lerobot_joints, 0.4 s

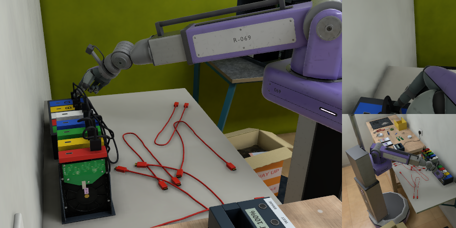R joints 53 75 84 161 28 -91, 480 -575 106, 68 -16 -72, -37 -92 -14, 0, tips 15 41 121, 16 58 121, 7 32 70, -8 28 65, -17 31 56. Torso joints 705. Base. Camera 912 567 604, -52 -74 -43, -82 57 2
{"j1.pos": 53.1, "j2.pos": 74.7, "j3.pos": 83.5, "j4.pos": 160.8, "j5.pos": 27.8, "j6.pos": -90.5, "grip.pos": 0, "thumb_x.pos": 15.4, "thumb_y.pos": 40.5, "thumb_z.pos": 121.2, "index_x.pos": 16.5, "index_y.pos": 58.1, "index_z.pos": 121.5, "middle_x.pos": 6.7, "middle_y.pos": 32.4, "middle_z.pos": 70.3, "ring_x.pos": -7.8, "ring_y.pos": 28.5, "ring_z.pos": 64.6, "little_x.pos": -16.7, "little_y.pos": 30.6, "little_z.pos": 56.3, "t1.pos": 704.6, "forward.pos": 0.0, "left.pos": 0.0, "turn_left.pos": 0.0}

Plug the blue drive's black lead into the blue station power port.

{"j1.pos": 53.2, "j2.pos": 74.4, "j3.pos": 85.1, "j4.pos": 160.7, "j5.pos": 27.5, "j6.pos": -90.4, "grip.pos": 0, "thumb_x.pos": 20.1, "thumb_y.pos": 66.3, "thumb_z.pos": 107.1, "index_x.pos": 21.6, "index_y.pos": 30.9, "index_z.pos": 109.5, "middle_x.pos": 6.6, "middle_y.pos": 32.9, "middle_z.pos": 71.0, "ring_x.pos": -7.9, "ring_y.pos": 28.6, "ring_z.pos": 63.0, "little_x.pos": -16.2, "little_y.pos": 30.6, "little_z.pos": 57.1, "t1.pos": 704.6, "forward.pos": 0.0, "left.pos": 0.0, "turn_left.pos": 0.0}
